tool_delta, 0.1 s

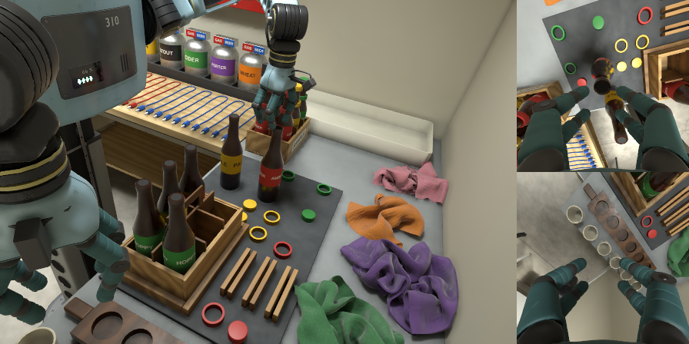R -156 298 189, 0 100 0, 90 0 43, 43, tips 19 -29 131, 19 30 131, -19 30 131, -19 -29 131. L 76 350 712, 0 100 0, -64 0 -77, 35, tips 19 25 131, 19 -26 131, -19 -26 131, -19 26 131. Base. Camera 608, 6 59 81, 99 -11 0

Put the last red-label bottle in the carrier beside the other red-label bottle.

R500500500500500500499i500500500m500499500r500499500 L501500534500500500501t500501501i500500500m500500500r500499500 B500500500
